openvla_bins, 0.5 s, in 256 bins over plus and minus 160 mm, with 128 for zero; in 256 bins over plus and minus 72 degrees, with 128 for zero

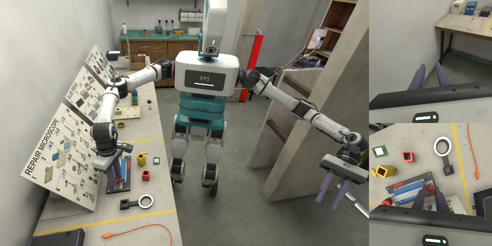R -288 235 798, -5 80 60, -28 57 -77, 28. L 501 285 673, -54 83 -15, -77 -41 48, 35. Base. Camera 1596, 5 -79 -60

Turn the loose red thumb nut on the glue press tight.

128 128 128 123 212 191 1 128 128 128 128 128 128 69 128 128 128
